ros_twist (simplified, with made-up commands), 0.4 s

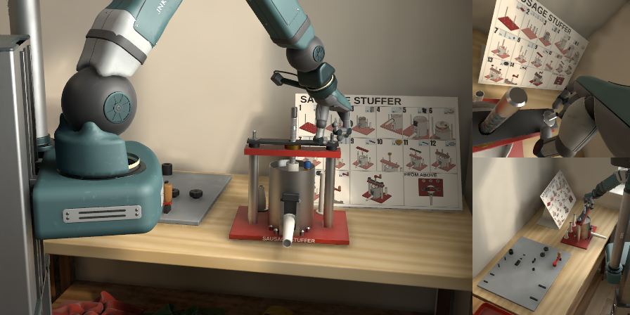R 554 301 1057, 0 0 -100, 87 50 0, 22, tips 16 21 106, 17 72 108, 6 44 74. Base. Camera 63 -1047 1391, 19 95 -25, 98 -20 1

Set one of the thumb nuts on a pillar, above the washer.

twist: {linear: {x: 0.000, y: 0.001, z: 0.015}, angular: {x: 0.00, y: 0.00, z: 0.00}}
gripper: {position: 0.022}
thumb: {thumb_x: -0.001, thumb_y: -0.006, thumb_z: 0.001}
index: {index_x: -0.002, index_y: 0.012, index_z: 0.004}
middle: {middle_x: 0.000, middle_y: 0.000, middle_z: 0.005}
cmd_vel: {linear: {x: 0.000, y: 0.000}, angular: {z: 0.000}}
